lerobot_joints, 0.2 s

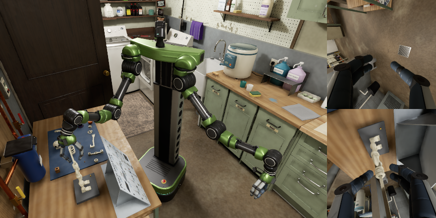R joints -8 47 77 -11 -88 -126, 766 -88 254, 13 38 -91, -77 62 15, 36, tips 0 -27 146, 12 26 147, -12 26 147. L joints 76 45 55 0 -90 -103, 330 834 102, 60 -17 -78, -65 46 -60, 40, tips 0 29 146, 12 -28 147, -12 -28 147. Torso joints 576. Base. Camera 1124 692 1069, -71 -43 -55, -52 85 2
{"right_j1.pos": -8.3, "right_j2.pos": 47.3, "right_j3.pos": 76.7, "right_j4.pos": -11.0, "right_j5.pos": -88.3, "right_j6.pos": -125.9, "right_grip.pos": 28, "right_thumb_x.pos": 0.0, "right_thumb_y.pos": -27.0, "right_thumb_z.pos": 145.8, "right_index_x.pos": 11.5, "right_index_y.pos": 25.8, "right_index_z.pos": 146.9, "right_middle_x.pos": -11.5, "right_middle_y.pos": 25.8, "right_middle_z.pos": 146.8, "left_j1.pos": 75.7, "left_j2.pos": 45.1, "left_j3.pos": 54.7, "left_j4.pos": 0.2, "left_j5.pos": -89.8, "left_j6.pos": -103.0, "left_grip.pos": 32, "left_thumb_x.pos": 0.0, "left_thumb_y.pos": 29.1, "left_thumb_z.pos": 145.7, "left_index_x.pos": 11.5, "left_index_y.pos": -28.1, "left_index_z.pos": 146.9, "left_middle_x.pos": -11.5, "left_middle_y.pos": -27.7, "left_middle_z.pos": 146.7, "t1.pos": 575.6, "forward.pos": 0.0, "left.pos": 0.0, "turn_left.pos": 0.0}

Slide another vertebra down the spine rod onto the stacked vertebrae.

{"right_j1.pos": -6.1, "right_j2.pos": 37.9, "right_j3.pos": 91.7, "right_j4.pos": -11.2, "right_j5.pos": -94.4, "right_j6.pos": -126.6, "right_grip.pos": 28, "right_thumb_x.pos": 0.0, "right_thumb_y.pos": -26.6, "right_thumb_z.pos": 145.8, "right_index_x.pos": 11.5, "right_index_y.pos": 25.4, "right_index_z.pos": 146.9, "right_middle_x.pos": -11.5, "right_middle_y.pos": 25.4, "right_middle_z.pos": 146.8, "left_j1.pos": 75.7, "left_j2.pos": 45.1, "left_j3.pos": 54.7, "left_j4.pos": 0.2, "left_j5.pos": -89.8, "left_j6.pos": -103.0, "left_grip.pos": 32, "left_thumb_x.pos": 0.0, "left_thumb_y.pos": 28.4, "left_thumb_z.pos": 145.9, "left_index_x.pos": 11.5, "left_index_y.pos": -28.5, "left_index_z.pos": 146.8, "left_middle_x.pos": -11.5, "left_middle_y.pos": -27.4, "left_middle_z.pos": 147.0, "t1.pos": 575.6, "forward.pos": 0.0, "left.pos": 0.0, "turn_left.pos": 0.0}
